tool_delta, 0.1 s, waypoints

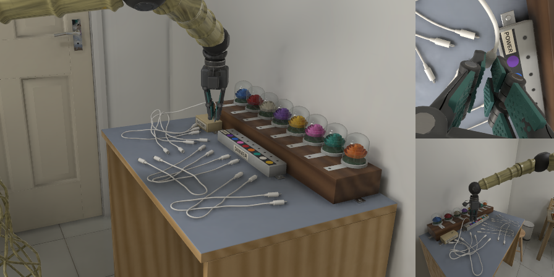R 29 477 1501, 1 100 6, 99 -1 -14, 11. Base. Camera 591, 1 35 94, 100 -1 0

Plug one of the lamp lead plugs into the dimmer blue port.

R468530499494516550489 B500500500
